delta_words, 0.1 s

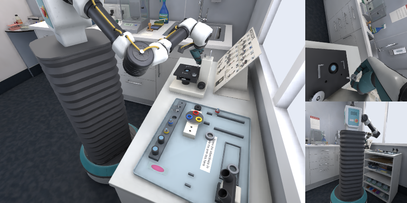R 242 402 812, 41 91 10, -26 0 97, 7, tips 16 31 124, 15 62 125, 7 45 63, -10 43 56, -22 42 51. Base. Camera 1382, -2 65 76, 100 3 0

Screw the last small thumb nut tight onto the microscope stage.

R down 5 tipaway 0 close 7t501516494i502484495m500500500r500500500l500500500 B500500500
